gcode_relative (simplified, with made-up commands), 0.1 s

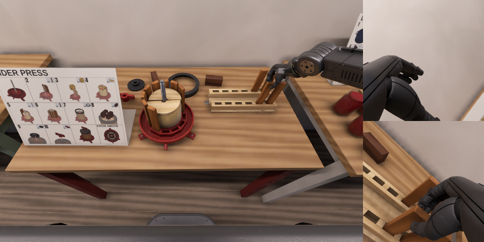R 612 -361 153, 0 0 -100, 100 1 0, 15, tips 13 25 105, 20 52 106, 6 53 105, -9 34 55, -18 33 50. L 450 404 420, 55 -27 -79, -71 34 -62, 81, tips 13 10 103, 18 -89 104, 3 -90 105, -11 -90 102, -24 -88 86. Base. Head 0 54. Camera 125 0 583, 58 0 -81, 0 -100 0

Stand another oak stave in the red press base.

T1 G91 G1 X0.0 Y0.0 Z0.0 A0.0 B0.0 C0.0 S0.0
T1 M100 (thumb) 0.0 1.3 0.0
T1 M100 (index) 0.0 -1.6 0.1
T1 M100 (middle) 0.0 -1.4 0.0
